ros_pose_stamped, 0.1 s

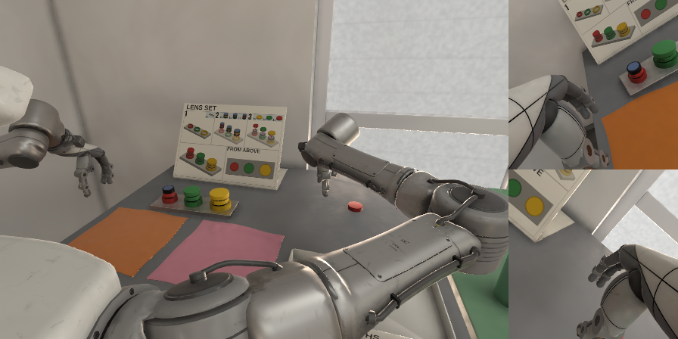R 736 -390 938, 4 1 -100, 100 -2 4, 64, tips 12 11 134, 26 90 136, 7 91 135, -11 43 72. L 565 232 993, 0 0 -100, -100 0 0, 60, tips 12 -13 134, 26 -89 136, 7 -89 135, -11 -43 71. Base. Camera -78 -308 1338, 91 14 -40, 15 -99 -2
right_pose: {position: {x: 0.7365, y: -0.3905, z: 0.9383}, orientation: {x: 0.715, y: 0.699, z: 0.017, w: 0.013}}
right_gripper: {position: 0.0635}
right_thumb: {thumb_x: 0.0121, thumb_y: 0.0108, thumb_z: 0.1340}
right_index: {index_x: 0.0257, index_y: 0.0904, index_z: 0.1355}
right_middle: {middle_x: 0.0069, middle_y: 0.0906, middle_z: 0.1353}
right_ring: {ring_x: -0.0107, ring_y: 0.0434, ring_z: 0.0716}
left_pose: {position: {x: 0.5647, y: 0.2316, z: 0.9925}, orientation: {x: -0.707, y: 0.707, z: -0.001, w: 0.001}}
left_gripper: {position: 0.0598}
left_thumb: {thumb_x: 0.0123, thumb_y: -0.0126, thumb_z: 0.1341}
left_index: {index_x: 0.0258, index_y: -0.0886, index_z: 0.1356}
left_middle: {middle_x: 0.0067, middle_y: -0.0886, middle_z: 0.1354}
left_ring: {ring_x: -0.0106, ring_y: -0.0433, ring_z: 0.0709}
base: {forward: 0.0000, left: 0.0000, turn_left: 0.000}

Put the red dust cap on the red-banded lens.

right_pose: {position: {x: 0.7373, y: -0.4436, z: 0.9346}, orientation: {x: 0.724, y: 0.690, z: 0.010, w: 0.011}}
right_gripper: {position: 0.0638}
right_thumb: {thumb_x: 0.0123, thumb_y: 0.0105, thumb_z: 0.1340}
right_index: {index_x: 0.0257, index_y: 0.0906, index_z: 0.1355}
right_middle: {middle_x: 0.0069, middle_y: 0.0908, middle_z: 0.1353}
right_ring: {ring_x: -0.0106, ring_y: 0.0436, ring_z: 0.0713}
left_pose: {position: {x: 0.5645, y: 0.2314, z: 0.9922}, orientation: {x: -0.707, y: 0.707, z: -0.001, w: 0.001}}
left_gripper: {position: 0.0599}
left_thumb: {thumb_x: 0.0118, thumb_y: -0.0123, thumb_z: 0.1341}
left_index: {index_x: 0.0259, index_y: -0.0885, index_z: 0.1357}
left_middle: {middle_x: 0.0067, middle_y: -0.0883, middle_z: 0.1352}
left_ring: {ring_x: -0.0107, ring_y: -0.0435, ring_z: 0.0707}
base: {forward: 0.0002, left: -0.0002, turn_left: 0.000}
